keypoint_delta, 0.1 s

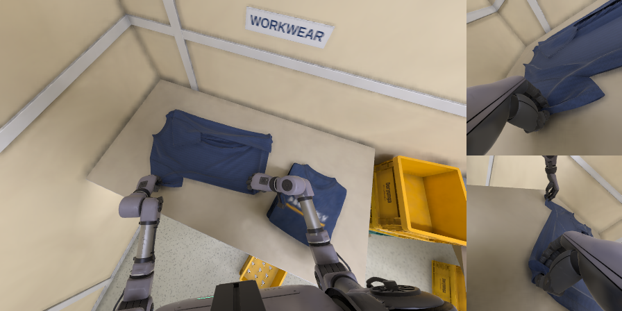R 111 787 130, -5 100 2, -95 -5 29, 22, tips 16 31 123, 22 68 125, 5 68 125, -13 69 122, -33 70 109. L -373 787 144, -1 100 3, 19 3 -98, 0, tips 16 -48 120, 22 -61 126, 5 -60 125, -11 -53 122, -30 -54 109. Base. Camera 802, 0 93 36, 100 0 0

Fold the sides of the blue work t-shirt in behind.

R500503499504500499496500501t499497501i500501500m500501501r500496500l501496500 L500503499500500498500500498t505470481i498526489m500512495r500501500l500500500 B500500500
